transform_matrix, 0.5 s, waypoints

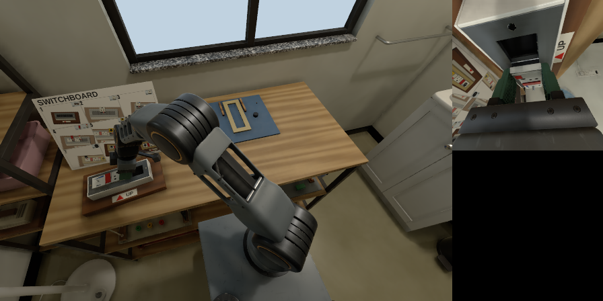R 434 426 93, -6 44 -90, -99 -12 1, 44. Base. Camera 8 147 713, 55 -15 -82, -26 -97 0
matrix: 0.104 -0.993 -0.060 0.434 -0.891 -0.120 0.439 0.426 -0.443 0.008 -0.897 0.093; gripper: 0.044
base: 0.000 0.000 0.000

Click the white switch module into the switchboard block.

matrix: 0.103 -0.993 -0.062 0.434 -0.893 -0.120 0.434 0.426 -0.439 0.011 -0.899 0.074; gripper: 0.036
